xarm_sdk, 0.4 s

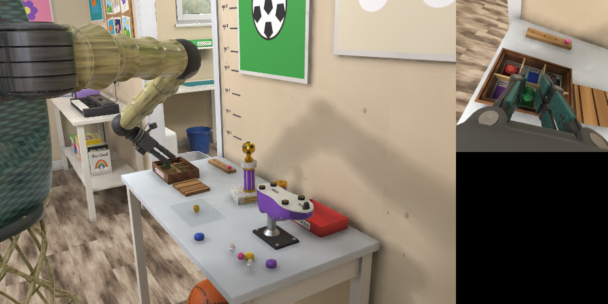R 874 121 837, 60 -39 -70, -55 -84 0, 24. Base. Camera -407 -877 1344, 84 46 -29, 48 -88 -3
arm.set_servo_cartesian([874.4, 121.2, 836.6, -179.6, -45.5, -33.6])
arm.set_gripper_position(181)
base.move(0.0, 0.0, 0.0)

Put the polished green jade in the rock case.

arm.set_servo_cartesian([874.7, 122.0, 826.9, -179.6, -45.5, -33.5])
arm.set_gripper_position(2)
base.move(-0.2, 0.0, 0.0)
